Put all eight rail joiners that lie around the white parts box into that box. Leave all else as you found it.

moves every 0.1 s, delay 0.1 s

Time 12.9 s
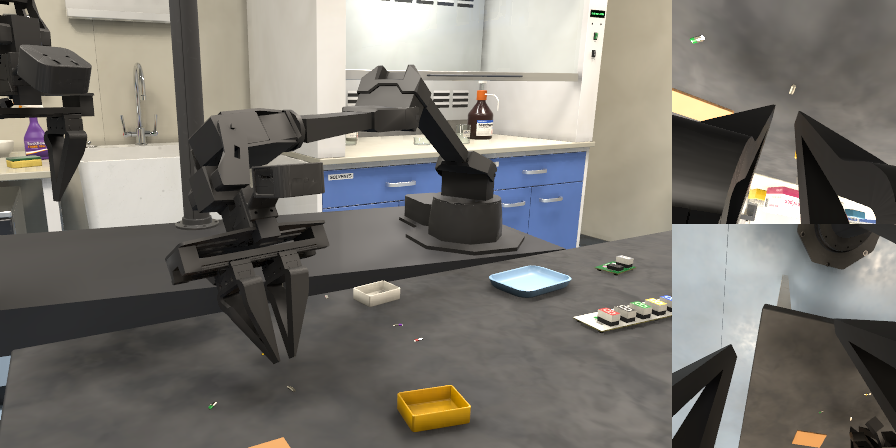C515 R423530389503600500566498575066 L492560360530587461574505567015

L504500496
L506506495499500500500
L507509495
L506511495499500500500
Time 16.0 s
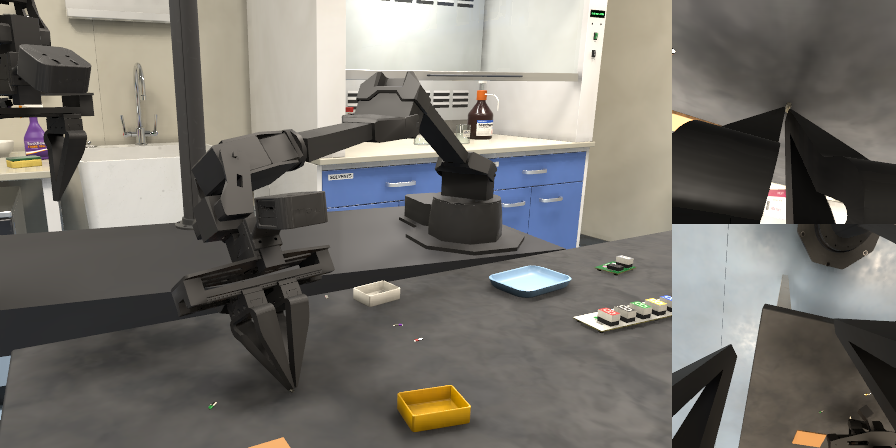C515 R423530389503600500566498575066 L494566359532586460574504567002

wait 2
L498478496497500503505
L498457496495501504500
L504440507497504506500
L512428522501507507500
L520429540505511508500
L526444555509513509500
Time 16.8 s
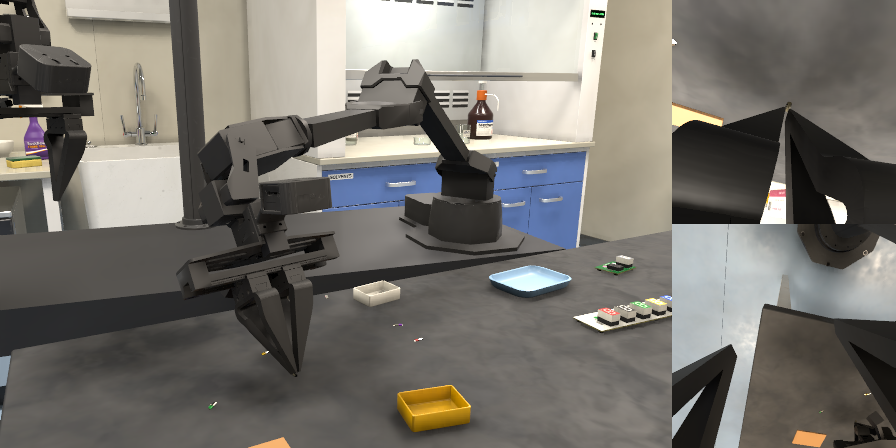C515 R423530389503600500566498575066 L495563360530587461576503565002

L529460564512514509500
L529470568513514510500
L527477569514514510500
L525481569513514511500
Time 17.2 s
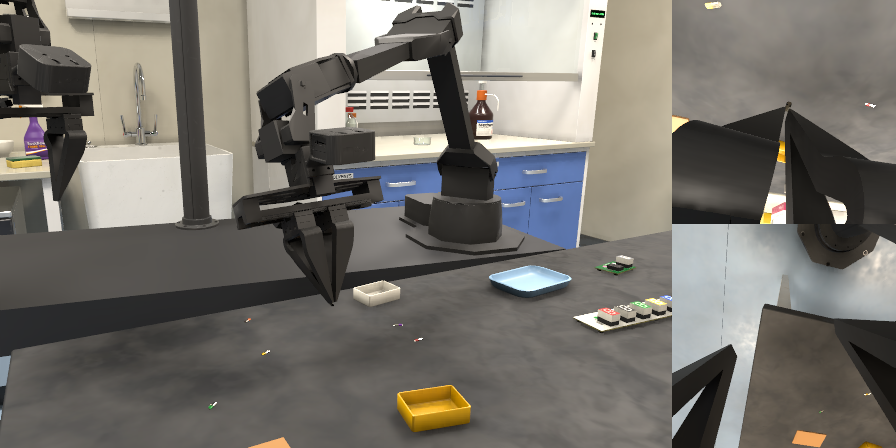C515 R423530389503600500566498575066 L504553380518594473585498552002

L525486568513514511500
L525490566511514511500
L522495556509512510500
L517498543506510509500
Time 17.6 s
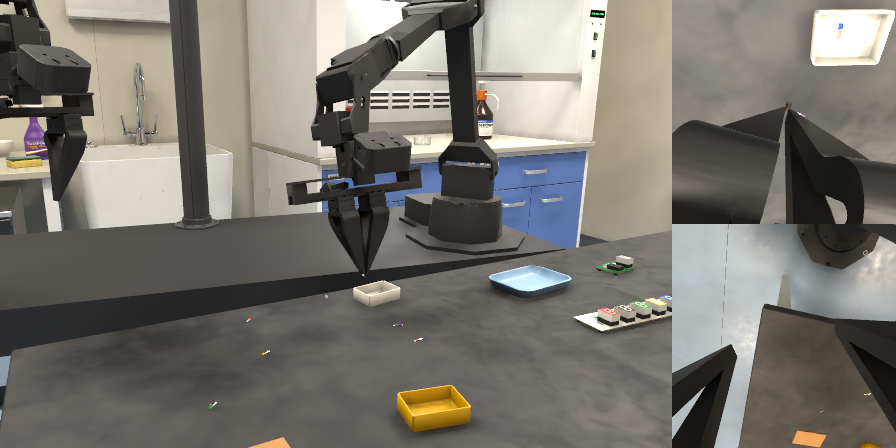C515 R423530389503600500566498575066 L512553403507599489593498537002

L510496526503506507500
L505492513
hold
hold
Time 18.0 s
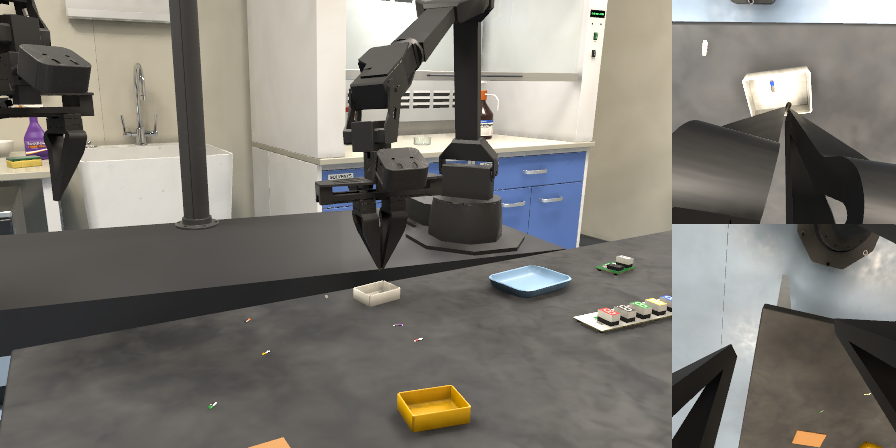C515 R423530389503600500566498575066 L516556414500600498596501528002

L499507499499500501500
L497524500500500500500
L497528500501500499500
L498523501502500499510
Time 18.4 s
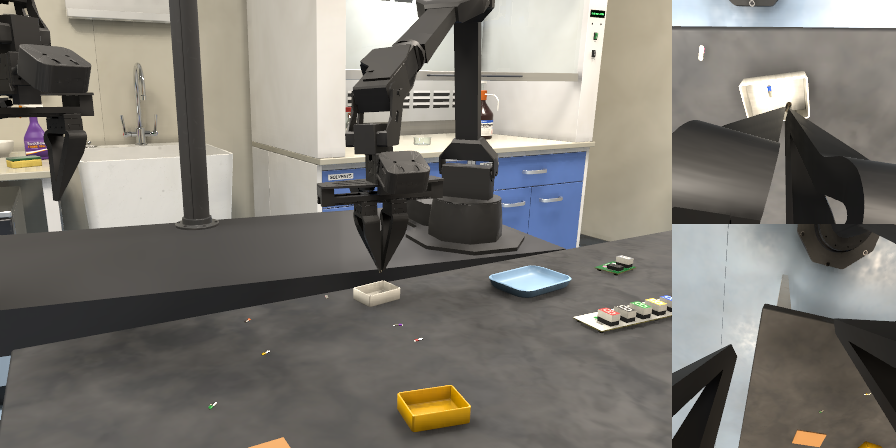C515 R423530389503600500566498575066 L516557415499600498596501528002

L499510501501500500508
L499503500
hold
hold
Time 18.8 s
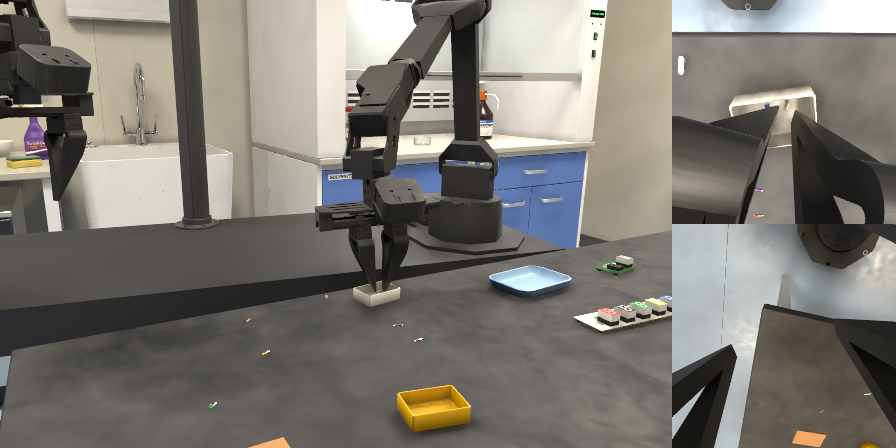C515 R423530389503600500566498575066 L516564415500600500596500529010

hold
L497477498496500502500
L493459496494501503500
L481456496496506502500
L466463495497512501508
L453480497499516500500
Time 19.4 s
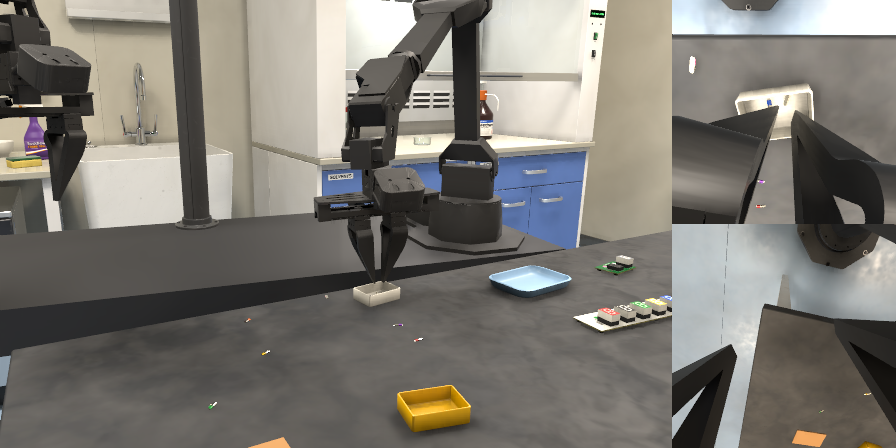C515 R423530389503600500566498575066 L515559415500600500596500528010

L449495499499518500500
L461510501500515500500
L477515501500511500500
L490511500
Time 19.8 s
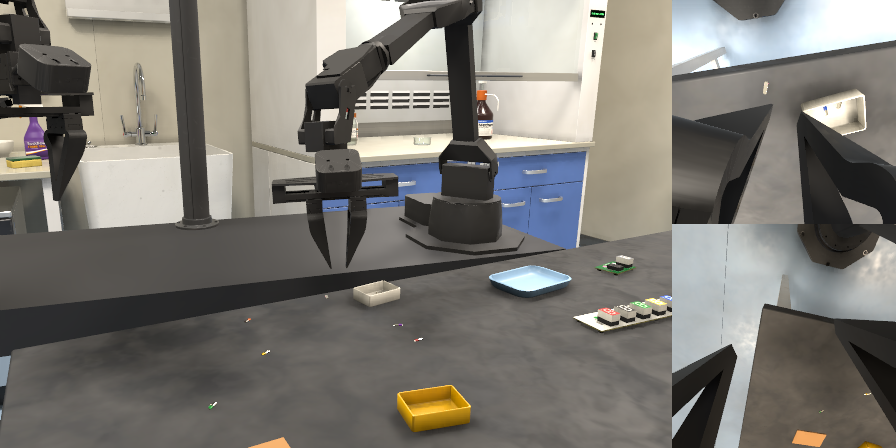C515 R423530389503600500566498575066 L502557415501600500599499511018

L495505498
hold
hold
L496506497499493501500
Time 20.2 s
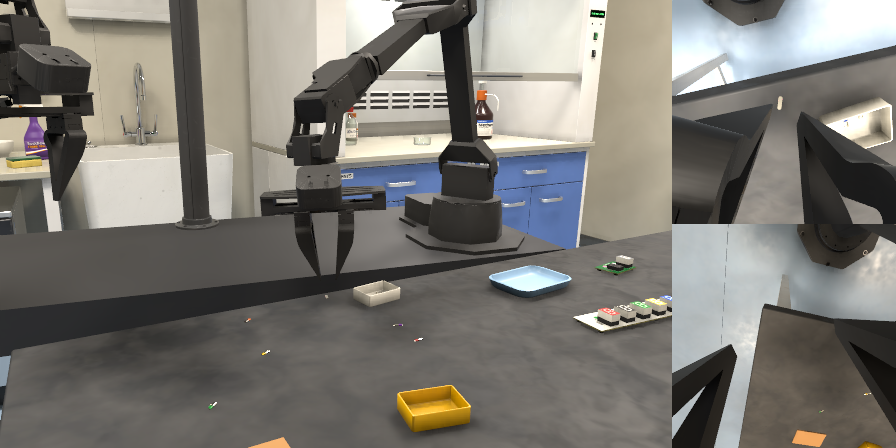C515 R423530389503600500566498575066 L500560415501600500600499506018

L495514495499487501500
L496518496499486501500
L497518498
L499512500
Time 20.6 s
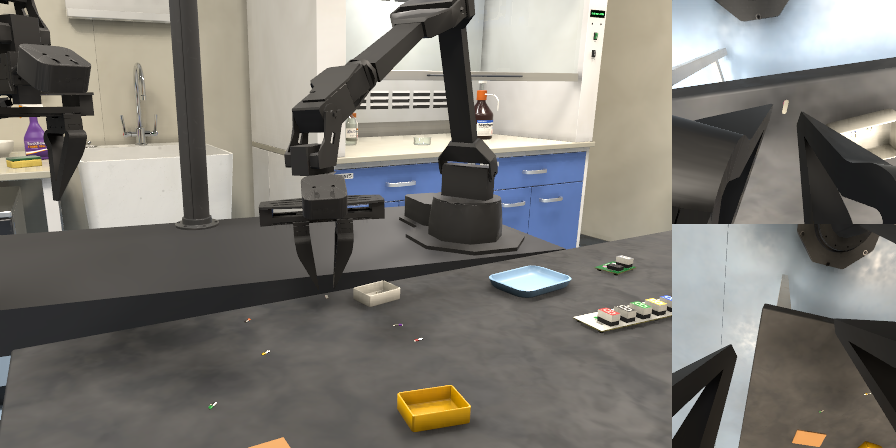C515 R423530389503600500566498575066 L499564415501600500599499517018

hold
hold
L499503501500500500493
hold
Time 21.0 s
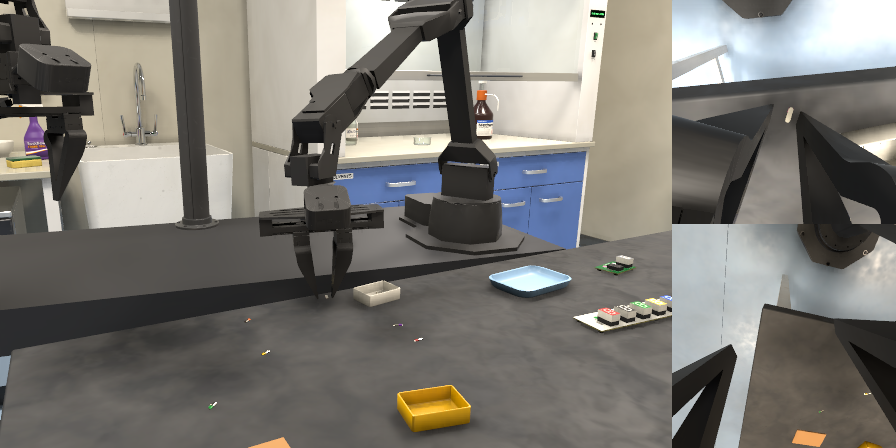C515 R423530389503600500566498575066 L499566414500600499598500519017

L500503501500500500493
L502503501500500499496
hold
L504503501501500499497
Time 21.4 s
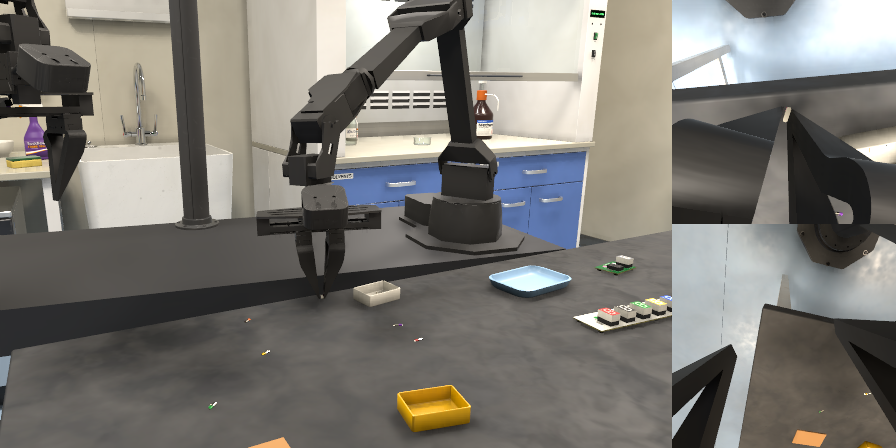C515 R423530389503600500566498575066 L498566414499600499598501519004

hold
hold
hold
hold
L499480498498500501500
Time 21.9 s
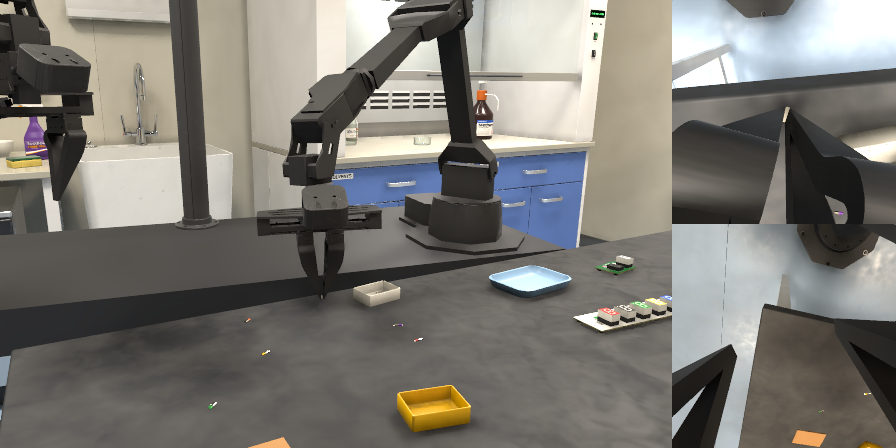C515 R423530389503600500566498575066 L498566414499600498598501519002

L497459496497500502500
L504448496496503502500
L515443496495507503500
L532453495495510503500
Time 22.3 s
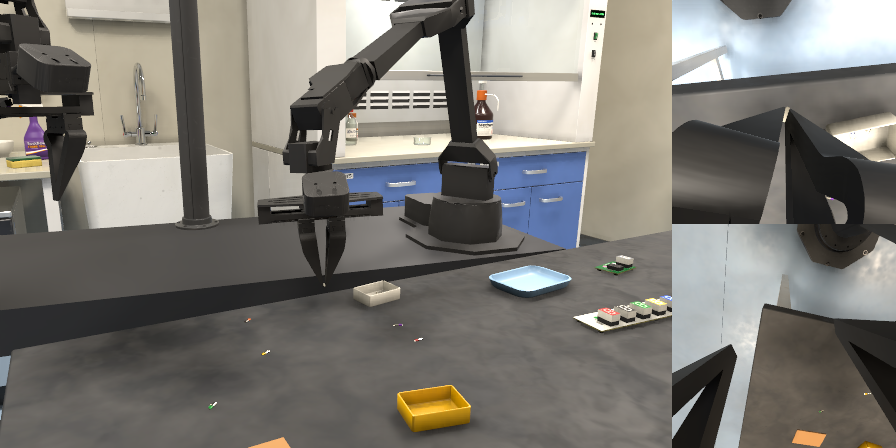C515 R423530389503600500566498575066 L499560415500600500598500518002

L544467494495511503500
L544482495496509502500
L535492496496507502500
L521494497
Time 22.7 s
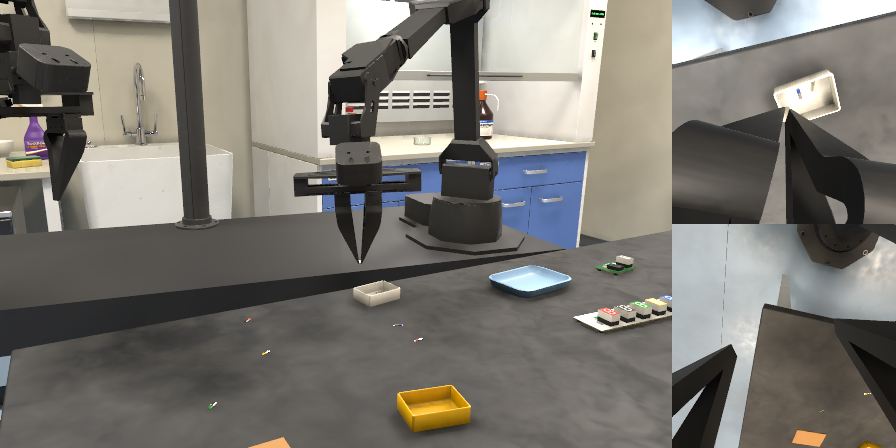C515 R423530389503600500566498575066 L511554414499600499600501506002

L511492497496502502500
L504489497
hold
L500490497
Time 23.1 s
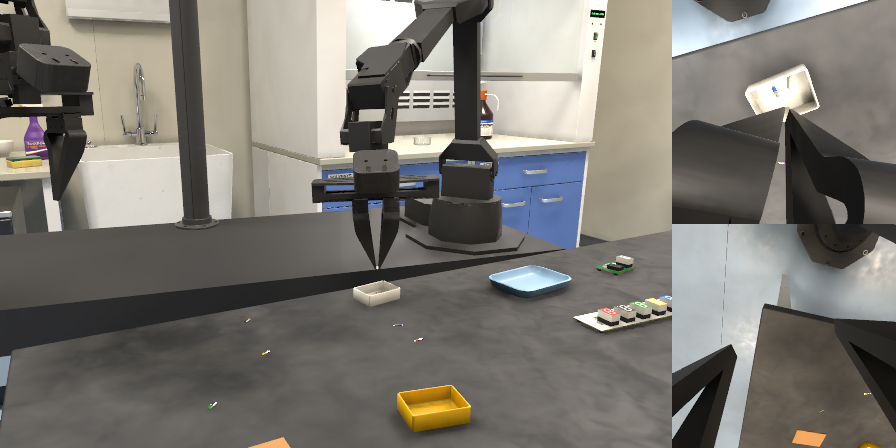C515 R423530389503600500566498575066 L515556414500600499600501503002

L498506499498500501500
L497523501500500500500
L497525501501500499500
L497521502502500499510
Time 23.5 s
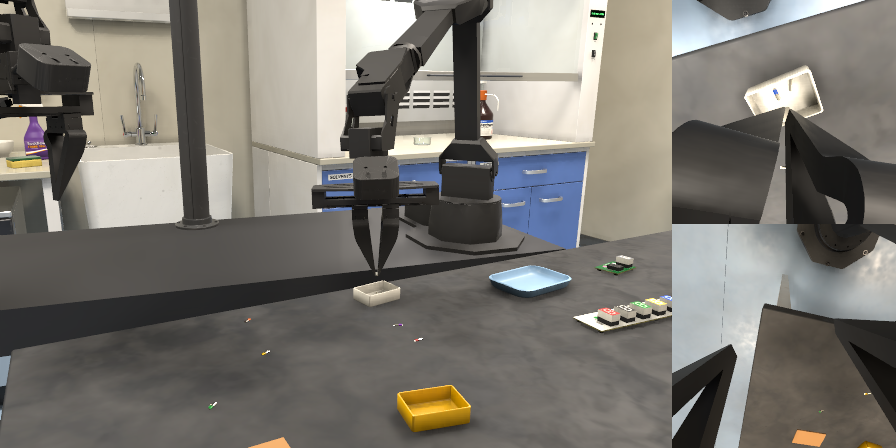C515 R423530389503600500566498575066 L515559414499600498600501503002

L498509500501500499508
L499503500500500500500
L499500499
hold
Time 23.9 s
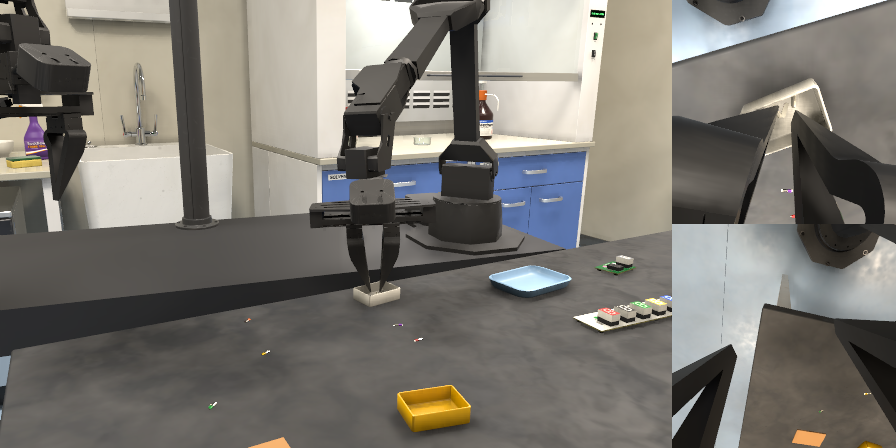C515 R423530389503600500566498575066 L514564414500600500600500503010

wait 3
L497476497496500502500
L495458494494500503500
L488456482492502503500
L480462467490505503505
L472474453488507503500
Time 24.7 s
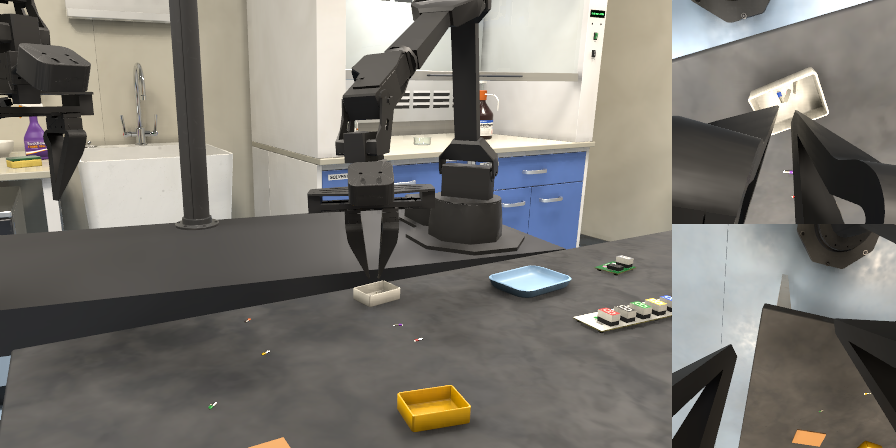C515 R423530389503600500566498575066 L513558412500600498600500502010

L466483444487508503500
L463489440486508503500
L461491438485508504500
L460492437484508504500
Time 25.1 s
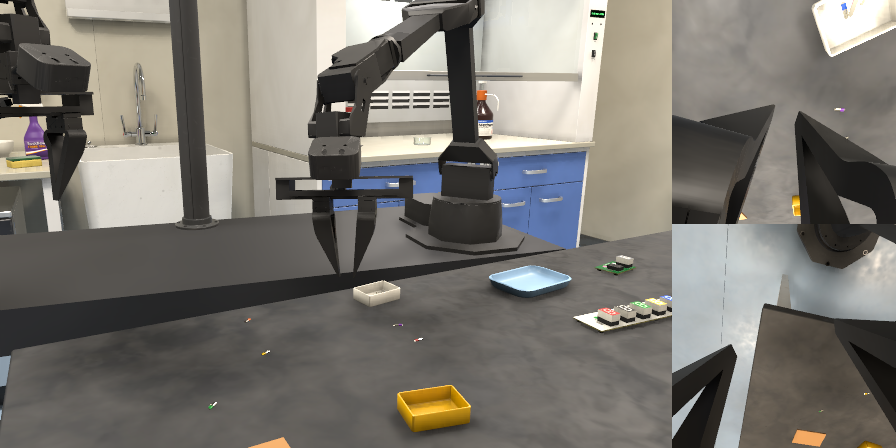C515 R423530389503600500566498575066 L504553396496599486600503494015

L459493437483508504500
L458493437483508503500
L458493437483508503500
L458494438484508502500
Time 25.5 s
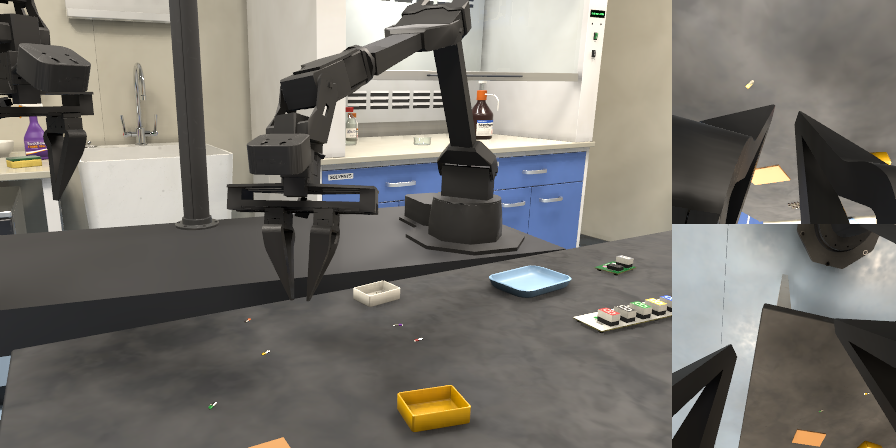C515 R423530389503600500566498575066 L492553378492595471599504486015

L459495440485507502500
L461498443485507502500
L465502449487507501500
L476508464490507499500
